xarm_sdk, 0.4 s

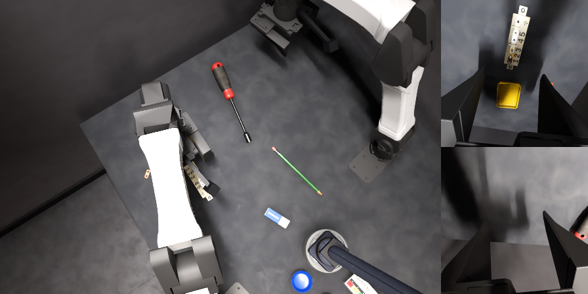R 400 -295 118, -3 -1 -100, -7 100 -1, 75. L 357 98 98, -8 -2 -100, 19 98 -4, 75. Camera 220 138 953, 14 -14 -98, -70 -71 0
right.set_servo_cartesian([399.6, -294.6, 118.5, -179.3, -1.9, -175.9])
right.set_gripper_position(850)
left.set_servo_cartesian([357.3, 98.4, 98.2, -177.8, -4.1, 168.9])
left.set_gripper_position(850)

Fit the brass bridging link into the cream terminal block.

finish()
